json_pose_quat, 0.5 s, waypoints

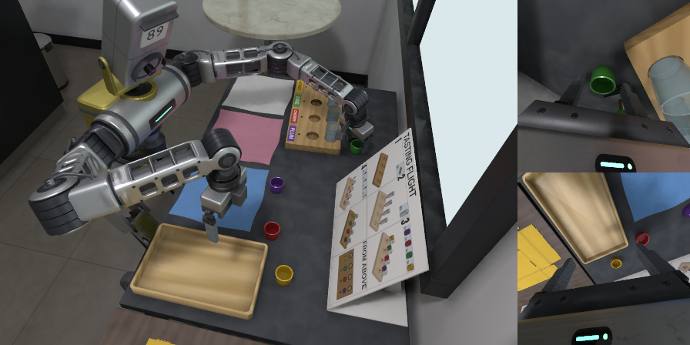R 430 -213 995, 0 0 -100, 0 100 0, 110. L 610 366 817, 16 26 -95, -85 52 0, 64. Base. Camera 697 -627 1665, -28 62 -73, 90 43 1
{"right": {"position": [0.430, -0.213, 0.995], "rotation": [0.000, 0.000, 1.000, 0.000], "gripper": 0.110}, "left": {"position": [0.610, 0.366, 0.817], "rotation": [0.133, -0.483, 0.862, 0.075], "gripper": 0.064}, "base": [0.000, 0.000, 0.000]}

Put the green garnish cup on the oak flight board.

{"right": {"position": [0.430, -0.213, 0.994]}, "left": {"position": [0.612, 0.367, 0.815], "rotation": [0.139, -0.479, 0.863, 0.075], "gripper": 0.060}, "base": [0.000, 0.000, -0.001]}
